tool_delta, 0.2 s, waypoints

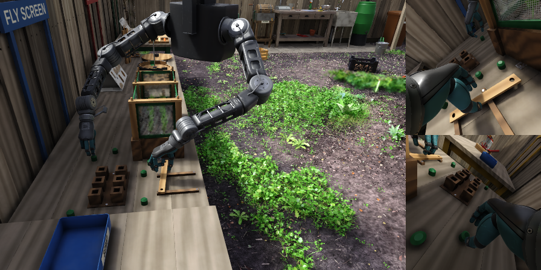R -504 703 1148, 0 100 0, 16 0 -99, 38, tips 16 20 124, 23 73 125, 6 73 125, -10 41 66. L -159 702 1013, 0 100 0, 100 0 5, 38, tips 15 -20 125, 23 -73 126, 6 -73 126, -10 -40 66. Base. Camera 1481, 1 47 88, 100 -2 0

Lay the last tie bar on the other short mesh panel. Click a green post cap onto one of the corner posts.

R500497524499501500493t499504500i500495500m500495500r500500500 L501501522500500499492t500495500i500505500m500506500r500500500 B500500500
